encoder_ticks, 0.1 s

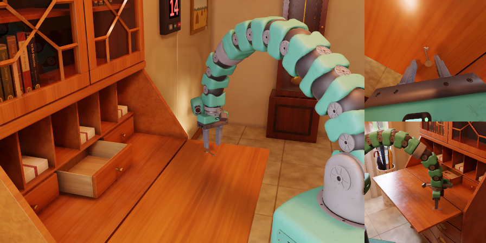R joints 4 19 -3 16 4 19 -7, 670 -6 41, -1 -1 -100, -10 99 0, 45. Torso joints 298. Camera -434 693 604, 83 -43 -34, -46 -89 0
2096,2269,2011,2234,2090,2264,1971,45,298

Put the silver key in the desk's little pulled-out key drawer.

2095,2269,2012,2235,2091,2261,1970,45,298
